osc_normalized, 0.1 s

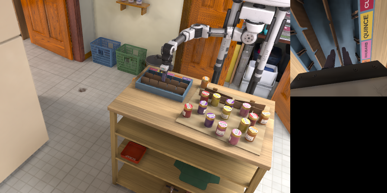R 642 -438 893, 0 -1 -100, -100 -1 0, 22. Base. Camera 1973 -10 1783, -73 -31 -60, -43 90 6

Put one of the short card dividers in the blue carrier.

[0.000, 0.000, 0.000, 0.000, 0.000, 0.000, 0.59, 0.000, 0.000, 0.000]
